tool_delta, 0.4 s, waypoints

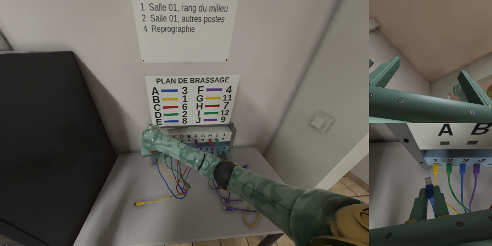R -149 473 450, -15 88 44, 95 0 31, 13. L -390 165 -78, 13 -99 6, 78 6 -63, 110. Base. Head -25 32. Camera 1467, 0 53 85, 100 0 0

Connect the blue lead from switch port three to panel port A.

R537526487488501523487 L500500500 B500500500
